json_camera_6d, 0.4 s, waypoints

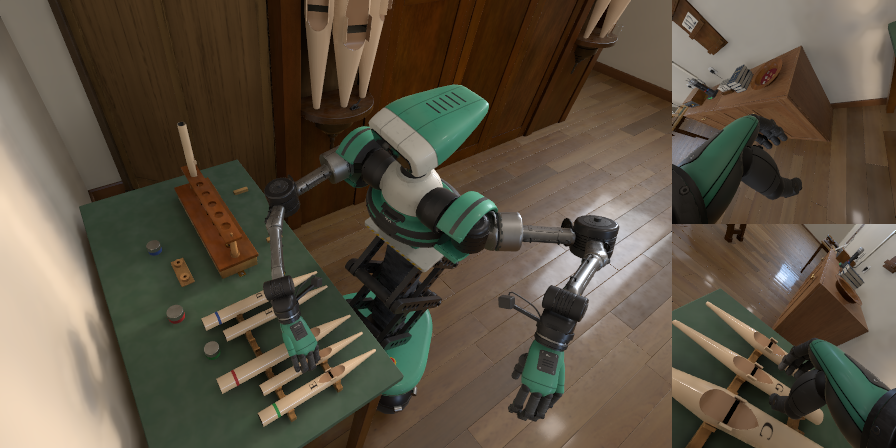R -82 354 1064, -7 70 71, 57 61 -55, 38, tips 15 20 125, 21 73 126, 4 73 126, -12 73 122, -27 75 109. L 381 354 829, -7 70 71, 33 -65 68, 62, tips 15 -9 125, 21 -85 126, 4 -86 125, -12 -86 122, -26 -84 111. Base. Camera 1093, 6 -71 -70
{"right": {"position": [-0.082, 0.354, 1.064], "rotation": [0.819, -0.370, 0.439, 0.570, 0.614, -0.547], "gripper": 0.038, "thumb": [0.015, 0.020, 0.125], "index": [0.021, 0.073, 0.126], "middle": [0.004, 0.073, 0.126], "ring": [-0.012, 0.073, 0.122], "little": [-0.027, 0.075, 0.109]}, "left": {"position": [0.381, 0.354, 0.829], "rotation": [-0.941, -0.283, 0.185, 0.330, -0.654, 0.681], "gripper": 0.062, "thumb": [0.015, -0.009, 0.125], "index": [0.021, -0.085, 0.126], "middle": [0.004, -0.086, 0.125], "ring": [-0.012, -0.086, 0.122], "little": [-0.026, -0.084, 0.111]}, "base": [0.000, 0.000, 0.000]}

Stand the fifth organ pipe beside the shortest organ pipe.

{"right": {"position": [-0.084, 0.393, 1.094], "rotation": [0.814, -0.378, 0.441, 0.578, 0.603, -0.550], "gripper": 0.038, "thumb": [0.015, 0.020, 0.125], "index": [0.021, 0.073, 0.126], "middle": [0.004, 0.073, 0.126], "ring": [-0.012, 0.073, 0.122], "little": [-0.027, 0.076, 0.109]}, "left": {"position": [0.381, 0.354, 0.829], "rotation": [-0.941, -0.283, 0.185, 0.330, -0.654, 0.681], "gripper": 0.062, "thumb": [0.015, -0.008, 0.125], "index": [0.021, -0.084, 0.126], "middle": [0.004, -0.086, 0.125], "ring": [-0.012, -0.086, 0.122], "little": [-0.027, -0.087, 0.109]}, "base": [0.000, 0.000, 0.000]}
